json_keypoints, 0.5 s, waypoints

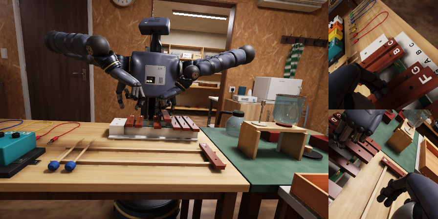R 507 -117 170, 0 0 -100, 4 100 0, 36, tips 15 21 125, 24 72 126, 6 73 126, -10 40 66, -21 39 59. L 357 43 111, -1 0 -100, 3 100 0, 26, tips 15 -26 124, 23 -67 126, 6 -67 125, -10 -42 56, -22 -42 51. Camera 1097 -71 287, -97 14 -21, 13 99 7
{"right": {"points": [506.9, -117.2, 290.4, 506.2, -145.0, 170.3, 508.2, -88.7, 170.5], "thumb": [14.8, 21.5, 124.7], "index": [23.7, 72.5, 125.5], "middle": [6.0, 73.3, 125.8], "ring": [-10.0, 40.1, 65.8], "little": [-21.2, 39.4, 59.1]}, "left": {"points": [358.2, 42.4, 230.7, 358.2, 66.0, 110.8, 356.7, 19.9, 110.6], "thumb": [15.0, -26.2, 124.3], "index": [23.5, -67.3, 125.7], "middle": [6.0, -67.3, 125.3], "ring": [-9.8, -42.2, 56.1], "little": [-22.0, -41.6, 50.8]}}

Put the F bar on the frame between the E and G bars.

{"right": {"points": [537.7, -11.6, 274.7, 536.9, -39.3, 154.7, 538.9, 16.7, 154.8], "thumb": [14.9, 21.4, 124.7], "index": [23.7, 72.2, 125.6], "middle": [6.0, 73.3, 125.7], "ring": [-10.1, 40.0, 65.8], "little": [-21.6, 39.4, 58.6]}, "left": {"points": [359.2, 42.5, 213.9, 358.9, 58.8, 93.9, 357.9, 27.2, 93.8], "thumb": [16.8, -41.8, 120.3], "index": [22.5, -59.1, 123.8], "middle": [6.5, -59.9, 122.7], "ring": [-9.8, -42.3, 55.9], "little": [-21.7, -41.6, 50.7]}}
